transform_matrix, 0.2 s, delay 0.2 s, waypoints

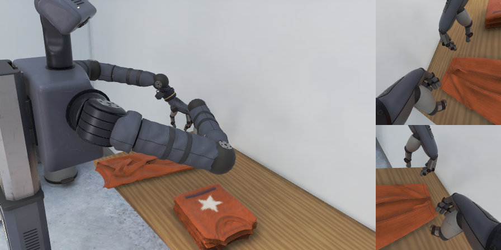R 565 -42 113, -2 -1 -100, 88 48 -2, 36, tips 15 21 124, 21 72 125, 4 73 125, -13 73 122, -28 75 109. L 592 137 112, -2 1 -100, -69 72 2, 36, tips 15 -21 124, 21 -72 125, 4 -72 125, -13 -73 122, -28 -75 109. Base. Camera -233 -948 769, 57 70 -43, 80 -60 6
right matrix: -0.478 0.878 -0.020 0.565 0.878 0.478 -0.013 -0.042 -0.002 -0.023 -1.000 0.113; gripper: 0.036; thumb: 0.015 0.021 0.124; index: 0.021 0.072 0.125; middle: 0.004 0.073 0.125; ring: -0.013 0.073 0.122; little: -0.028 0.075 0.109
left matrix: -0.720 -0.694 -0.020 0.592 -0.694 0.720 0.015 0.137 0.004 0.024 -1.000 0.112; gripper: 0.036; thumb: 0.015 -0.021 0.124; index: 0.021 -0.072 0.125; middle: 0.004 -0.072 0.125; ring: -0.013 -0.073 0.122; little: -0.028 -0.075 0.109
base: 0.000 0.000 0.000

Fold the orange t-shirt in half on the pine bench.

right matrix: -0.428 0.903 -0.030 0.600 0.904 0.428 -0.018 -0.043 -0.004 -0.034 -0.999 0.101; thumb: 0.015 0.022 0.124; index: 0.021 0.073 0.125; little: -0.027 0.075 0.109
left matrix: -0.733 -0.680 -0.003 0.625 -0.680 0.733 0.009 0.119 -0.004 0.009 -1.000 0.099; index: 0.021 -0.073 0.125; little: -0.028 -0.074 0.109
